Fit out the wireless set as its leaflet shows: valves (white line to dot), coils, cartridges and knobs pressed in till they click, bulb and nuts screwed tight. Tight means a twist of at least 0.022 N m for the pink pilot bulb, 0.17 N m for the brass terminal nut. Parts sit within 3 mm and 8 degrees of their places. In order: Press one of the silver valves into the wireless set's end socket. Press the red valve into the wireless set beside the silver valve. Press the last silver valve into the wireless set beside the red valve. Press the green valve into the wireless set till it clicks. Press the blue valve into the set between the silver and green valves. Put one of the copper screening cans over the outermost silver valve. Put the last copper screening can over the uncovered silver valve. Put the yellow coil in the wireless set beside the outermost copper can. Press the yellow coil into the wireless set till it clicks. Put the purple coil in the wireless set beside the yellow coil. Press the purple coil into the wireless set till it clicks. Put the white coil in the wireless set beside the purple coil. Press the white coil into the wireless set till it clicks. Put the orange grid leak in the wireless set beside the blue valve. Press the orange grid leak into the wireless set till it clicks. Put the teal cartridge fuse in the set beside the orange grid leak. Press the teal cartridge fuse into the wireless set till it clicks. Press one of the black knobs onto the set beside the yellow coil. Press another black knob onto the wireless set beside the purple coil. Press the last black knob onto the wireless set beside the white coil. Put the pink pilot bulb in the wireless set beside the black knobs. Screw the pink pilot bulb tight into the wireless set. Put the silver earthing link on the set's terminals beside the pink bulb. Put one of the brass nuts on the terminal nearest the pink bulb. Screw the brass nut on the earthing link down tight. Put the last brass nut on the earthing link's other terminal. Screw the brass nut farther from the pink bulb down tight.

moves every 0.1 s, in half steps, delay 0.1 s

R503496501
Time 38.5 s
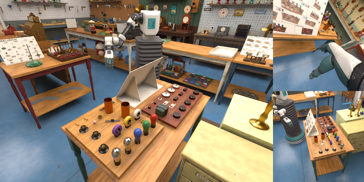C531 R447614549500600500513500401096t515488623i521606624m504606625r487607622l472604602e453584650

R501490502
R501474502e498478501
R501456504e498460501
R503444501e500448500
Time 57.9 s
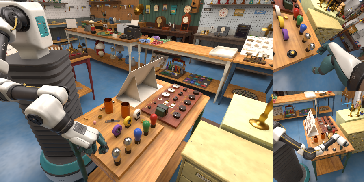C531 R462613333500600500600500500059t515510624i524584625m507584625r490540566l479539560e363561367

B535512504
B529509504
B521506503
B512504502
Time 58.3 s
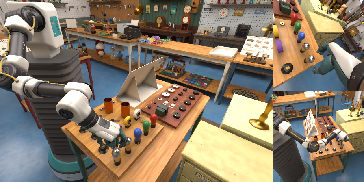C531 R479613340500600500600500501059t515510624i524584625m507584625r490540566l479539560e380561372

hold
hold
hold
hold
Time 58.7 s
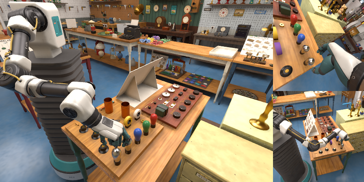C531 R479613340500600500600500501059t515510624i524584625m507584625r490540566l479539560e383560373

hold
hold
hold
hold
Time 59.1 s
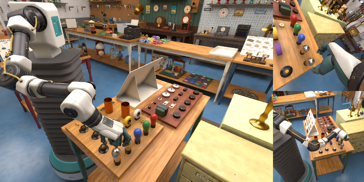C531 R480613340500600500600500501059t515510624i524584625m507584625r490540566l479539560e384561374

hold
R503494508
R508494512
hold
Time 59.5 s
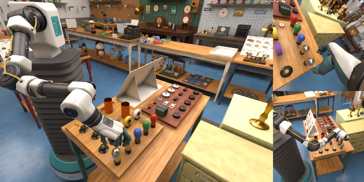C531 R480613341500600500600500501059t515510624i524584625m507584625r490540566l479539560e384561374

hold
hold
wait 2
R499520503
R497544503
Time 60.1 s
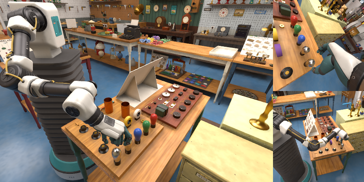C531 R481613341500600500600500501059t515510624i524584625m507584625r490540566l479539560e385562375

R497556505
R499550503
R499542503
R497532503
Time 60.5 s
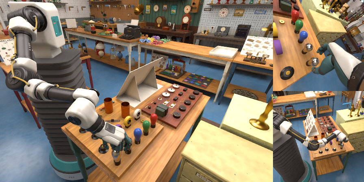C531 R481623342500600500600500501059t515510624i524584625m507584625r490540566l479539560e387565379

R497518503
hold
hold
hold
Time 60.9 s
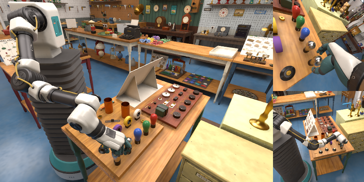C531 R481628342500600500600500501059t515510624i524584625m507584625r490540566l479539560e389567381

Rt500505500i500495500m500495500
hold
Rt500505500i500495500m500495500
Rt500504500i500495500m500495500
Rt500504500i500495500m500495500
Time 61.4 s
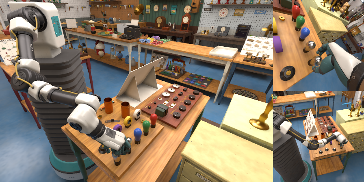C531 R481628342500600500600500501050t515514624i523579625m507579625r490540566l479539560e389567381

Rt500504500i500495500m500495500
Rt500504500i500495500m500495500
Rt500504500i500495500m500495500
Rt500504500i500495500m500495500
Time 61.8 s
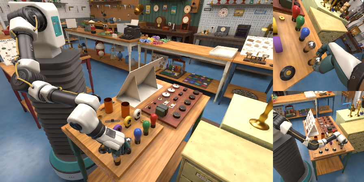C531 R481628342500600500600500501038t515519624i523572626m507573625r490540566l479539560e389567381

Rt499504500i500495500m500495500
Rt499500500i500495500m500501500
Ri500494500
Rt501507499i500498499m499496499
